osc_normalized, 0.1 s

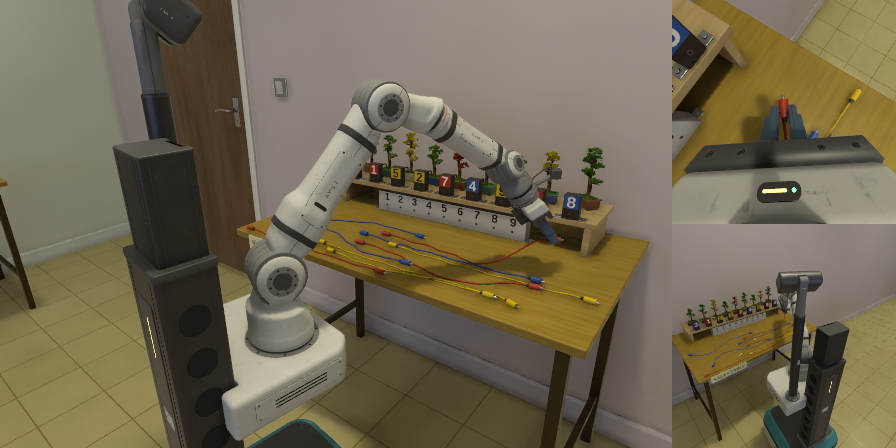R 703 -264 100, 42 -39 -82, -66 -75 1, 13. Base. Camera -370 -766 568, 57 74 -36, 78 -63 -4

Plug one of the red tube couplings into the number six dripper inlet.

[0.027, 0.058, 0.029, 0.006, 0.000, 0.116, 1.00, 0.000, 0.000, 0.000]
